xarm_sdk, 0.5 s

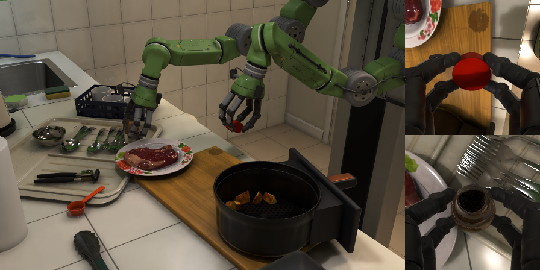R 745 -236 62, 35 -5 -93, -14 -99 0, 39, tips 18 -27 147, 18 28 147, -18 23 147, -18 -22 147. L 538 13 128, 29 -12 -95, -96 -1 -29, 25, tips 19 19 146, 18 -22 146, -18 -22 146, -18 20 146. Camera 1182 883 622, -47 -77 -44, -85 53 -1
right.set_servo_cartesian([745.3, -235.8, 61.7, 179.9, -20.9, -8.1])
right.set_gripper_position(264)
right.move_thumb(18.4, -27.2, 146.5)
right.move_index(18.4, 28.0, 146.7)
right.move_middle(-18.4, 23.4, 146.8)
right.move_ring(-18.4, -22.0, 146.9)
left.set_servo_cartesian([537.6, 13.0, 128.3, -163.2, -6.6, -91.4])
left.set_gripper_position(169)
left.move_thumb(19.1, 19.2, 145.7)
left.move_index(18.4, -21.9, 145.8)
left.move_middle(-18.4, -21.8, 145.8)
left.move_ring(-18.4, 20.0, 145.5)

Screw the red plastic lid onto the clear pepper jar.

right.set_servo_cartesian([743.0, -238.0, 102.8, 179.9, -20.9, -8.1])
right.set_gripper_position(144)
right.move_thumb(18.5, -16.3, 143.4)
right.move_index(18.4, 12.1, 142.4)
right.move_middle(-18.4, 10.0, 142.9)
right.move_ring(-18.4, -8.9, 142.0)
left.set_servo_cartesian([537.8, 13.0, 128.3, -163.2, -6.6, -91.4])
left.set_gripper_position(67)
left.move_thumb(17.7, -7.0, 133.6)
left.move_index(20.4, 16.1, 125.8)
left.move_middle(-16.4, 16.2, 125.8)
left.move_ring(-16.4, -16.1, 126.5)
